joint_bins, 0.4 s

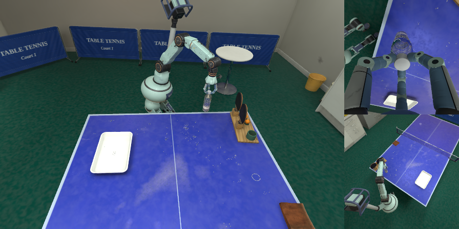R joints 21 22 78 4 72 42, 498 -187 320, 0 1 -100, 44 -90 0, 24, tips 0 -19 145, 18 10 146, -18 10 146. Torso joints 253. Base. Camera 794 -1500 1178, -33 69 -65, 89 45 3

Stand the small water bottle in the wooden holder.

128 128 128 128 128 128 17 128 128 128 128 128 128 128 128 128 128 144 137 128
